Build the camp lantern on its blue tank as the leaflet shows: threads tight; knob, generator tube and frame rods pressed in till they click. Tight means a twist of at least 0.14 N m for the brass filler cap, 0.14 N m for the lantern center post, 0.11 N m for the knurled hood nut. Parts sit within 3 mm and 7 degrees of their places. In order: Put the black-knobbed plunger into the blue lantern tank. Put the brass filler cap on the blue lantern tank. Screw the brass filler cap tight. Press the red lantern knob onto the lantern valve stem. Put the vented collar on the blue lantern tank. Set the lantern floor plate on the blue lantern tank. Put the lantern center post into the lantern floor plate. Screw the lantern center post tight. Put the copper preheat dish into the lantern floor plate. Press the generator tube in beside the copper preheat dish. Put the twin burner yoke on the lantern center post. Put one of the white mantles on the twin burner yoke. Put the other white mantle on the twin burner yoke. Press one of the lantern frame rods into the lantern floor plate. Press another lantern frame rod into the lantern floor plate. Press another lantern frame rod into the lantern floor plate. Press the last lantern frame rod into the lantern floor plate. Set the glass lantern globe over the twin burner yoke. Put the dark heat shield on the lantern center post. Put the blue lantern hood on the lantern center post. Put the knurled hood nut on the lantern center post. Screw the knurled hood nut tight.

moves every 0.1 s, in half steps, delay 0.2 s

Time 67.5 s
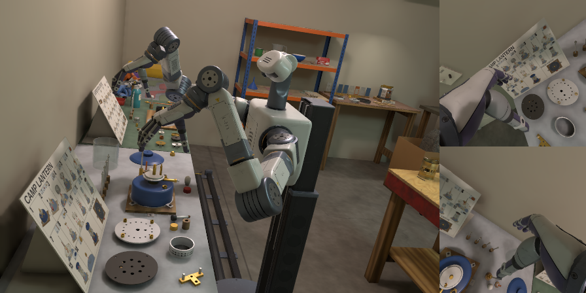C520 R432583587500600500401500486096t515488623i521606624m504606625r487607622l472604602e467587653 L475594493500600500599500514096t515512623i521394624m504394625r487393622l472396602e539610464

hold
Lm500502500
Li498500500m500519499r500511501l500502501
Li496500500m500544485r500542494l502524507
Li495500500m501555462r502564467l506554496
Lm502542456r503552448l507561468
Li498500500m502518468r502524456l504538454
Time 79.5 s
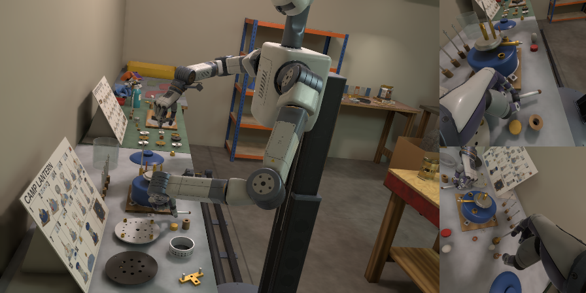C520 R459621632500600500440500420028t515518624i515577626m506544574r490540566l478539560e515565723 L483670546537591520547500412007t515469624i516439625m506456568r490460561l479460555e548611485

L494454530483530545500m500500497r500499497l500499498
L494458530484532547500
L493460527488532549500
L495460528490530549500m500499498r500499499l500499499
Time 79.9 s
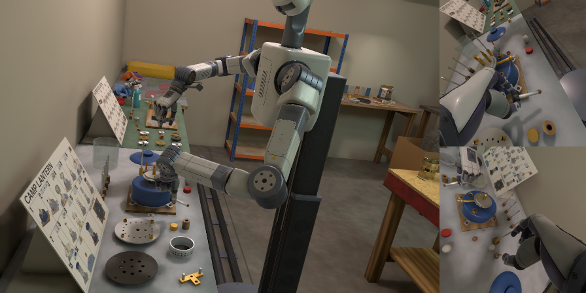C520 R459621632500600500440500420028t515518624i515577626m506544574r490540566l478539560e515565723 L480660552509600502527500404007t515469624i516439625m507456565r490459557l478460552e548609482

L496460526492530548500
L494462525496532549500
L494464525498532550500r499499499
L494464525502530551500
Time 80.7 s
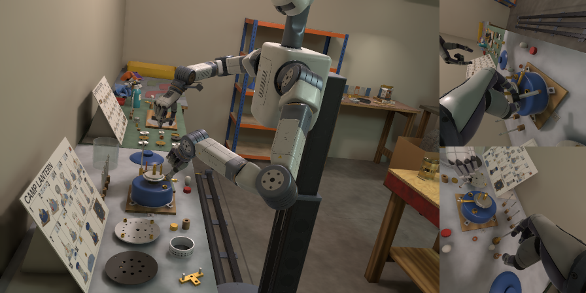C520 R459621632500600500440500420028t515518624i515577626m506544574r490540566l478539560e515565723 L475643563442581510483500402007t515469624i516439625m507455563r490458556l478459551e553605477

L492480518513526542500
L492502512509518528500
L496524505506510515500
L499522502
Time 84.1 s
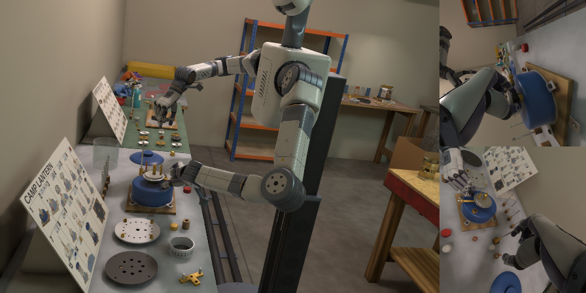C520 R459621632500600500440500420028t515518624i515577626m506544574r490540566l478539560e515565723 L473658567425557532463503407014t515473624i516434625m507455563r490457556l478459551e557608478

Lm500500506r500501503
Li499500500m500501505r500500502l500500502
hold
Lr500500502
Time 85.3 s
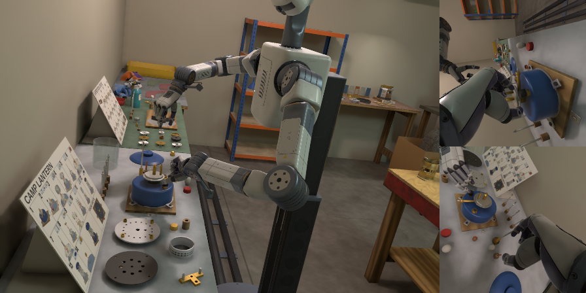C520 R459621632500600500440500420028t515518624i515577626m506544574r490540566l478539560e515565723 L475651561427565520476503403027t515482624i515424625m507457574r490460566l478461559e560603473

L523524436496454467500
L520536439499452466500e551518517
L520542441501452465500e546518520
L520546441503454465500e539514517
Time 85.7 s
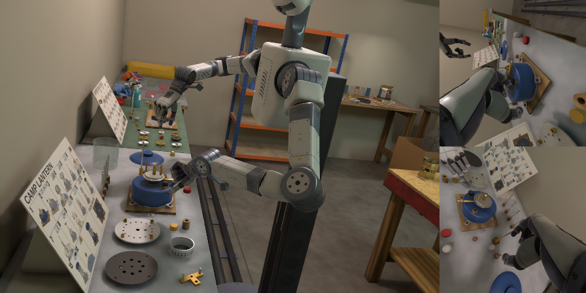C520 R459621632500600500440500420028t515518624i515577626m506544574r490540566l478539560e515565723 L480655547442581497509502400027t515482624i515424625m507457574r490460566l478461560e571604474

L519546443506456468500
L517548449507460473500
L511546466506474483500
L505540485503488491500
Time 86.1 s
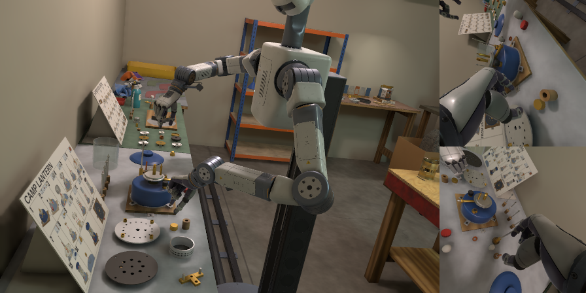C520 R459621632500600500440500420028t515518624i515577626m506544574r490540566l478539560e515565723 L485665535465592485539500408027t515482624i515424625m507457574r490460566l478461560e578606477

L499524496
L498508499
hold
hold
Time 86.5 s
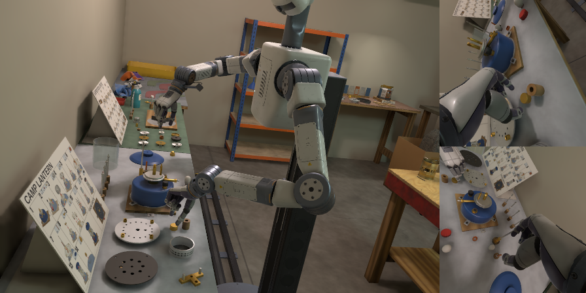C520 R459621632500600500440500420028t515518624i515577626m506544574r490540566l478539560e515565723 L486671533469594485544500410027t515482624i515424625m507457574r490460566l478461560e578607478

L502516501
L502534501
L502540501
L500532500
L500516500
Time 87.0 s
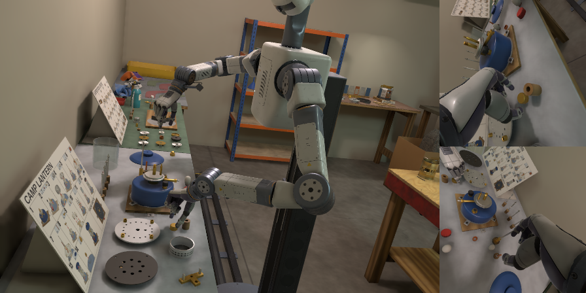C520 R459621632500600500440500420028t515518624i515577626m506544574r490540566l478539560e515565723 L486675533469594485544500410027t515482624i515424625m507457574r490460566l478461560e578608479

hold
hold
hold
Lt500495500i500505500
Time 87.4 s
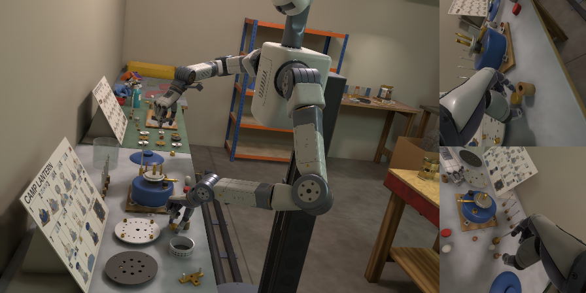C520 R459621632500600500440500420028t515518624i515577626m506544574r490540566l478539560e515565723 L486678533469594485544500410027t515482624i515424625m507457574r490460566l478461560e578609480

hold
Li500505500
Lt500496500i500505500
Li500505500
Lt500497500i500505500
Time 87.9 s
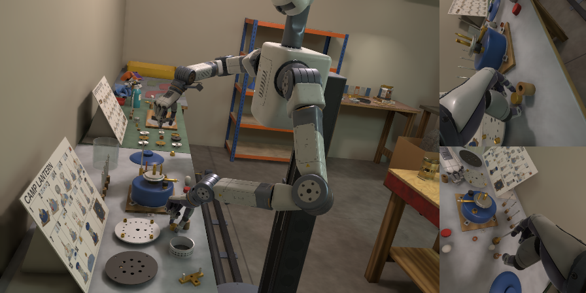C520 R459621632500600500440500420028t515518624i515577626m506544574r490540566l478539560e515565723 L486678533469594485544500410019t515477624i515430625m507457574r490460566l478461560e578609480

Lt500497500i500505500
Lt500496500i500505500
Lt500496500i501506500
Lt500498500i500504499
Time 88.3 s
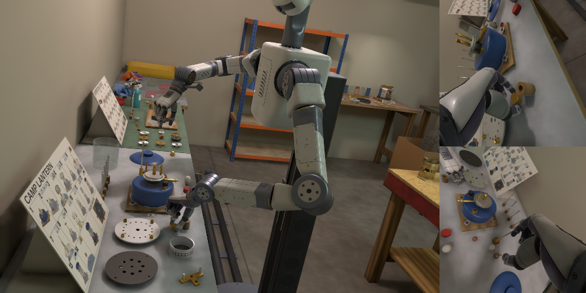C520 R459621632500600500440500420028t515518624i515577626m506544574r490540566l478539560e515565723 L486678533469594485544500410013t515474624i515435626m507457574r490460566l478461560e578609480

L500502500t501491498i502511497m500500498r500499498l501499498
Lt502483495i503517494m500500497r500500497
L500496500500498500500t502480494i503519493m500500497l501499497
L501474503t502479494i503520493m500500497r500500497
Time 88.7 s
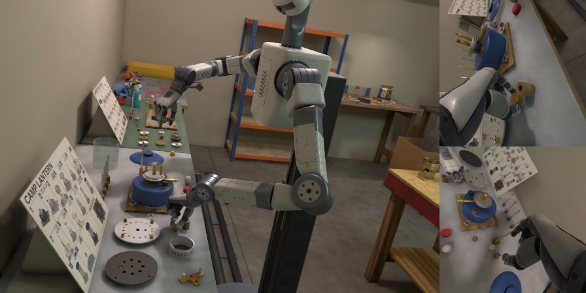C520 R459621632500600500440500420028t515518624i515577626m506544574r490540566l478539560e515565723 L486678533469594485544500410011t515473624i516437625m507456573r490460564l479461558e578609480

L504448514500496500500m500500497r500500497l501500498
L511430548500488500500m500500497l500500498
L520424585500476500500m500500497r500500497l500500498e538554576
L525422608500468500500e541574617
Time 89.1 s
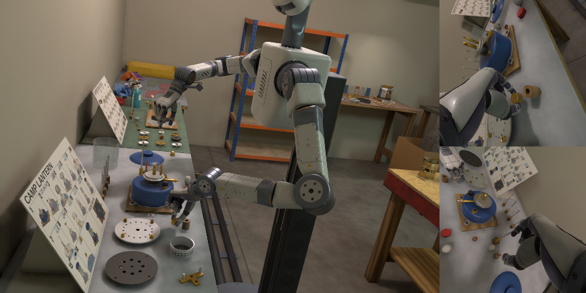C520 R459621632500600500440500420028t515518624i515577626m506544574r490540566l478539560e515565723 L487669537470594484548500412011t515472624i516437625m507456569r490460561l479460556e580610481

L523426613498464499500m500500497r500499497l500499498
L506434620498462499500
L481446620500460500500m500500497r500499498l500499498
L445462614500460500500e421546640
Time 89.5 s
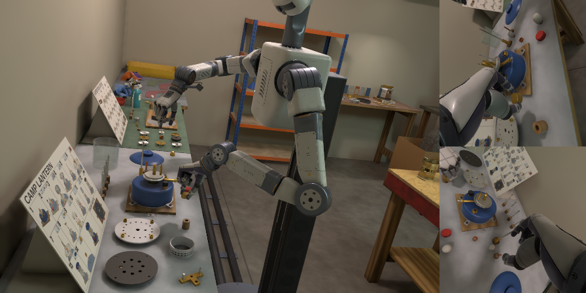C520 R460621632500600500440500420028t515518624i515577626m506544574r490540566l478539560e515565723 L492654559475594477568500426011t515472624i516437625m507456566r490459558l478459553e586625509

L420476608500462500500e370528592
L402490596497464501500m500499498r500499499l500499499e342510555
L408504581500468500500e354494540
L436522552500480500500e408490524
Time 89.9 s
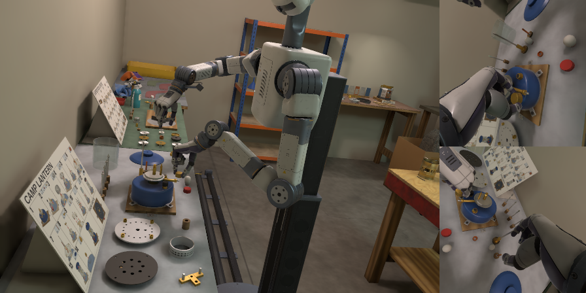C520 R459621632500600500440500420028t515518624i515577626m506544574r490540566l478539560e515565723 L477649582482594470585500448011t515472624i516437625m507456564r490459557l478459552e563631531

L468534525502490501500r499499499e466494512
L493526508
hold
hold
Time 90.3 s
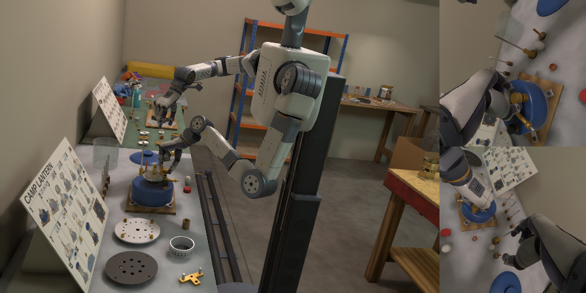C520 R459621632500600500440500420028t515518624i515577626m506544574r490540566l478539560e515565723 L468654589486594469590500457011t515472624i516437625m507455563r490457556l478458551e551630535

hold
L498504499497500501500
L498508499494500500500
L499512502
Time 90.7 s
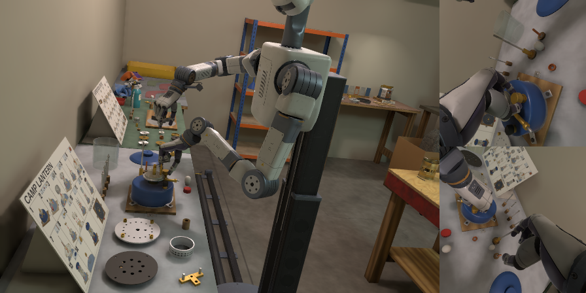C520 R459621632500600500440500420028t515518624i515577626m506544574r490540566l478539560e515565723 L468654589485594469590500457011t515472624i516437625m507455563r489457556l478458551e551630535

L499514502
L500510500
hold
hold
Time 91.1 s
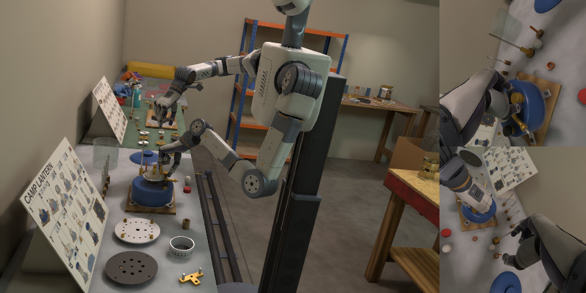C520 R459621632500600500440500420028t515518624i515577626m506544574r490540566l478539560e515565723 L468657589485593467590499457011t515472624i515438625m507455563r489457556l478458551e551630535

L501502498500526500500
L503502499500554500500
L505502497500580500500
L506502496500596500500
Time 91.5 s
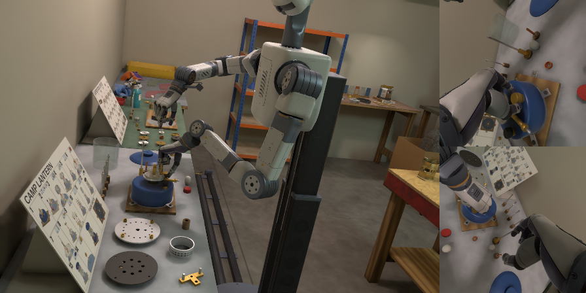C520 R459621632500600500440500420028t515518624i515577626m506544574r490540566l478539560e515565723 L468657589479593470581499441011t515473624i515438625m507455563r489457556l478458551e550629528

L504502495501592498500
L502502494503570499500
L501502496503540499500
hold
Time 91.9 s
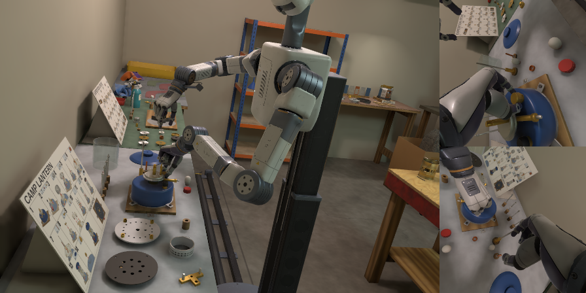C520 R459621632500600500440500420028t515518624i515577626m506544574r490540566l478539560e515565723 L469657589465593487534499406011t516472624i515437625m507455563r489457556l478458551e540622508

hold
hold
L500502500500498500500t501490497i502510497
L500502500498490499500t500501500i500501500
L499502502498468499500t500502500i500498500
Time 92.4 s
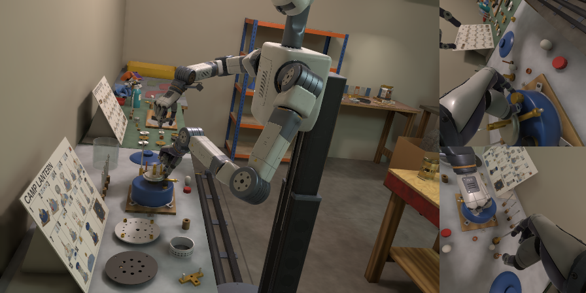C520 R459621632500600500440500420028t515518624i515577626m506544574r490540566l478539560e515565723 L469657589465593490527499404011t516472624i515437625m507455563r489457556l478458551e539620506

L497502503500444500500t500504500i499496500
L496500505500418500500t500505500i500494500m500500502r500501502l500501501
L494498506500398500500t500503500i500495500m500501507r501503503l501503503
L494498506499388502500t500501500m499501509r500502506l500501503e541528642
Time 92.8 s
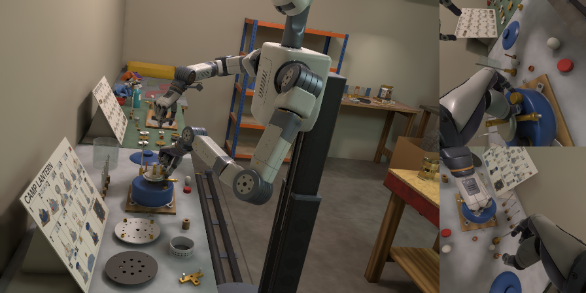C520 R459621632500600500440500420028t515518624i515577626m506544574r490540566l478539560e515565723 L468657589470593480553499415016t515475624i515434626m507455563r489457556l478458551e546627518

L494498504497388501500t500499500i500500499m499501507r500501504l501501505e500506620
L495496503497404501500m500500502r500500503l501501504e460490575
L494496500497426501500i500501500m500500502r500500502l501501504e444484540
L494498498499456502500m500500502r500500502e459488520
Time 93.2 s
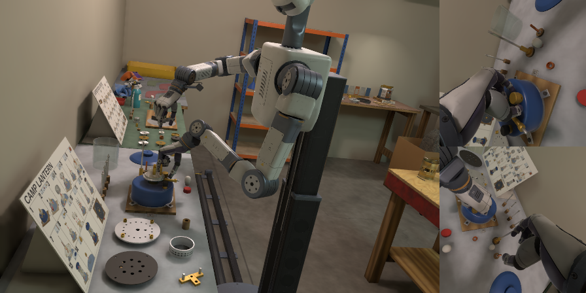C520 R460621632500600500440500420028t515518624i515577626m506544574r490540566l478539560e515565723 L469657589493593465597498476019t515477624i515430625m506457571r490460561l478460556e548629540

L498498499499482502500r500500502l500500502
Lm500500502r500500502
Lr500500502
Lt500495500i500506500
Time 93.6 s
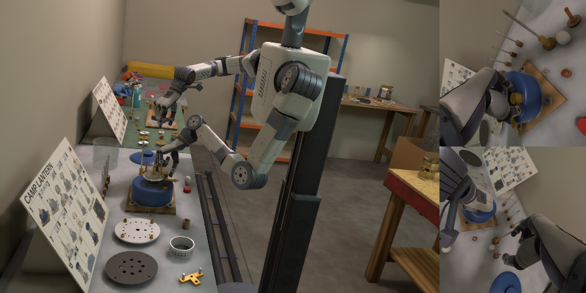C520 R459621632500600500440500420028t515518624i515577626m506544574r490540566l478539560e515565723 L468657589502593464600499503018t515477624i515430626m506457573r490460564l479461559e543627543

hold
Lt500495500i500506500
Lt500498500i500504500
Lt500493498i501508498m500500499l500500499
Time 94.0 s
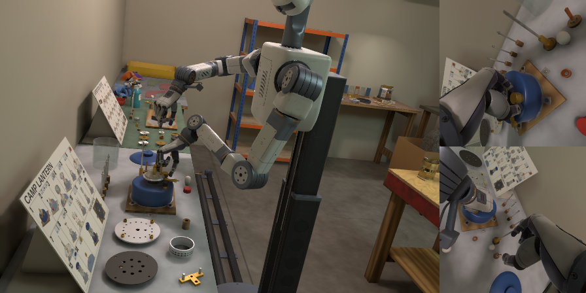C520 R459621632500600500440500420028t515518624i515577626m506544574r490540566l478539560e515565723 L468657589502593464600499503013t515473625i515434626m506457574r490460566l479461560e543627543

Lt501486496i502515495m500500497r500500497l501500497
L500500500500506500500t501480493i503520492
L502500501500528500500t501481494m500500497r500500497e479496449
L504500499500556500500t501480494i503520493m500500497r500500497l501500498
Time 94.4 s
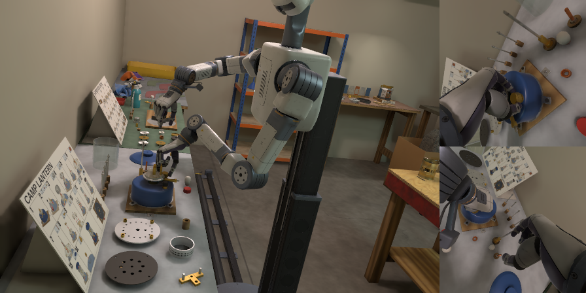C520 R459621632500600500440500420028t515518624i515577626m506544574r490540566l478539560e515565723 L468657589502593464600499503010t516472624i515436625m506457572r490460564l479461558e543628543

L505500497500586500500m500500497l501500498e482488384
L507500498501604498500m500500497r500500497l500500498
L508500496501614498500m500500497r500500497l500500498
L506500494500614500500
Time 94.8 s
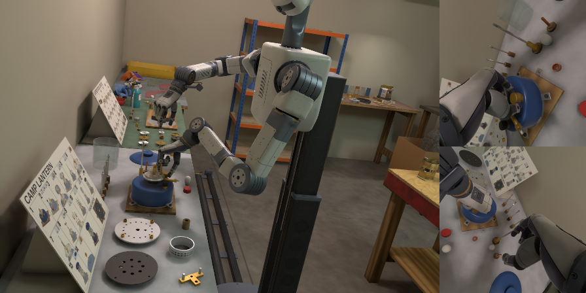C520 R459621632500600500440500420028t515518624i515577626m506544574r490540566l478539560e515565723 L469657589485593466591499458010t515472624i515437625m507457569r490460561l479461555e539625521

L504500493502598501500m500500497r500499498l500499498
L502500494503576499500
L501500496503544499500
Lm500499498r500499499l500499499
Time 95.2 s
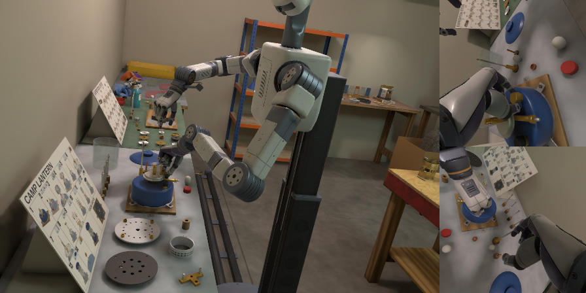C520 R459621632500600500440500420028t515518624i515577626m506544574r490540566l478539560e515565723 L469657589466593484539499408010t516471624i515436625m507456565r490460558l479460553e530614500

hold
hold
L500500500500498500500t501490497i502511497
L500500500500490500500t500501500i500501500m500501501
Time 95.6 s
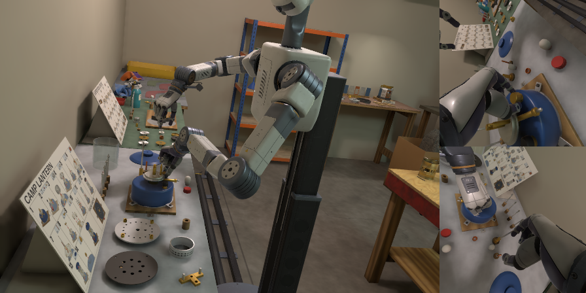C520 R459621632500600500440500420028t515518624i515577626m506544574r490540566l478539560e515565723 L469657589465593489527499404010t516471624i515436625m507456563r490459557l478459552e529612498

L499500502500468500500t500502500i500498500
L497500503500444500500t500504500i500496500
L496500505500416500500t500504500i500496500
L494498506500396500500
